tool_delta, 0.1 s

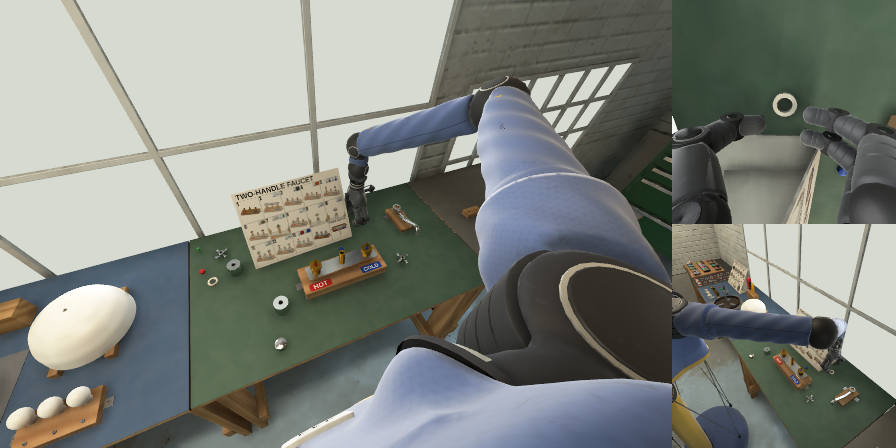R 81 806 828, -1 100 0, 37 0 -93, 42, tips 0 -33 158, 15 32 160, -15 32 161. Base. Camera 843, 0 71 70, 100 0 0

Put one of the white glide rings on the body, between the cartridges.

R507500513500500500501t500500500i500500499m500500500 B500500500
